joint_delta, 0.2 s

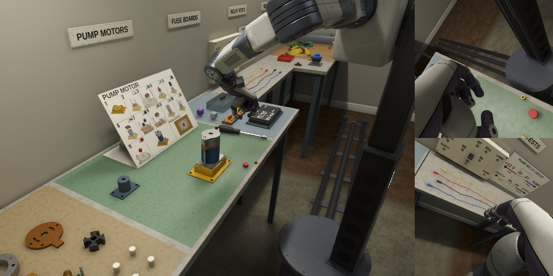R joints -46 66 92 128 93 -99 14, 305 -469 496, 0 0 -100, 100 0 0, 96, tips 15 -12 123, 21 106 124, 4 106 125, -13 107 122, -28 104 102. L joints 68 96 -101 111 -60 67 69, 269 410 189, 0 0 -100, 33 95 0, 11, tips 18 -28 107, 17 -66 108, 7 -43 74, -10 -40 66, -22 -39 59. Torso joints 899. Camera -264 1165 608, 60 -64 -48, -73 -69 0

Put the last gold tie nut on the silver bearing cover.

L486534477531516412551500t500500500i500500500m500500500r500500500l500500499
